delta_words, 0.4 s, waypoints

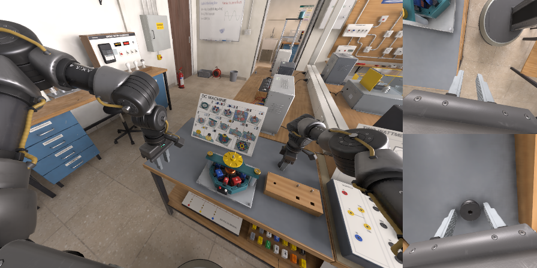R 456 615 464, 0 100 0, -51 0 -86, 60. L -145 415 321, -1 100 0, -51 0 -86, 29. Base. Camera 632, 0 65 76, 100 0 0

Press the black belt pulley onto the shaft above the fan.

R right 0 close 40 L right 0 B500500500
